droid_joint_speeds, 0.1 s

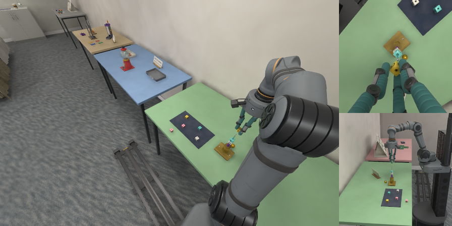R joints -51 38 12 90 -28 93 -3, 481 200 239, 0 0 -100, 19 98 0, 22. Torso joints 658. Base. Camera 0 221 731, 51 45 -74, 66 -75 0

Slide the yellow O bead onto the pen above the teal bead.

[0.00, -0.04, 0.04, -0.05, -0.06, 0.04, 0.02, 1.00, 0.000, 0.000, 0.000, 0.00]
